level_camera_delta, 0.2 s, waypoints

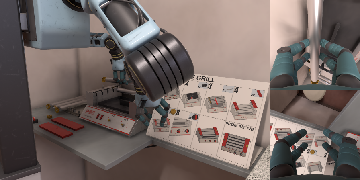R 68 303 788, 28 89 37, -92 13 38, 36, tips 19 -26 131, 19 26 131, -19 26 131, -19 -26 131. L -53 252 1205, 21 92 33, -46 40 -79, 19, tips 19 17 130, 19 -18 130, -19 -18 130, -19 17 130. Base. Camera 445, 0 24 97, 100 1 0

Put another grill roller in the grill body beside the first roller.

R500500500500500500501t500500500i500500500m500500500r500500500 L521526491503519499485t500477489i500536478m500536479r500466479 B500500500
